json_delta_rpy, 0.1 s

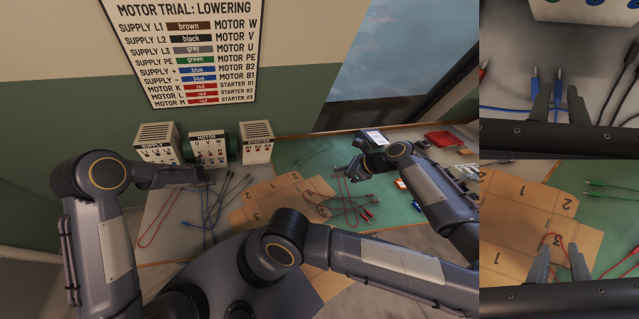R 138 -561 204, 45 13 -88, 27 -96 0, 24. L 472 -112 42, 37 -17 -91, -43 -90 0, 21. Base. Head -31 52. Camera 35 -42 749, 53 -32 -78, -52 -85 0

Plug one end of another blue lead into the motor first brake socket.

{"left": {"position": {"x": 0.3, "y": -0.3, "z": -8.3}}}
